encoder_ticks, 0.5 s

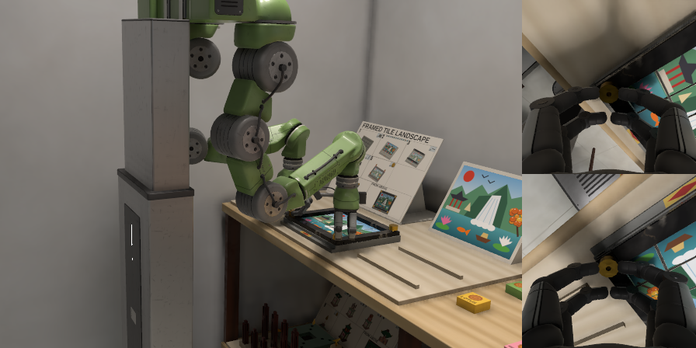R joints -12 -23 35 103 117 152 71, 372 -137 45, 1 0 -100, 53 85 1, 20, tips 18 -18 131, 18 18 131, -18 8 127, -18 -9 127. L joints -19 -48 72 79 133 130 -65, 346 109 45, 0 0 -100, 81 -59 -1, 20, tips 18 18 131, 18 -19 131, -18 -10 128, -18 10 128. Torso joints 707. Base. Camera -560 -1414 581, 45 86 -22, 89 -46 3
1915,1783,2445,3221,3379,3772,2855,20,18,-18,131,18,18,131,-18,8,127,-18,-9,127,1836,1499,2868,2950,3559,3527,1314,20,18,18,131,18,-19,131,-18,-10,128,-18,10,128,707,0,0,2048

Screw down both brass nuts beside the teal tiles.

1925,1795,2357,3316,3339,3818,3538,6,18,-15,130,18,13,129,-18,12,129,-18,-13,129,1872,1437,2923,2937,3582,3494,564,6,18,15,129,18,-13,128,-18,-13,129,-18,12,129,706,0,0,2048
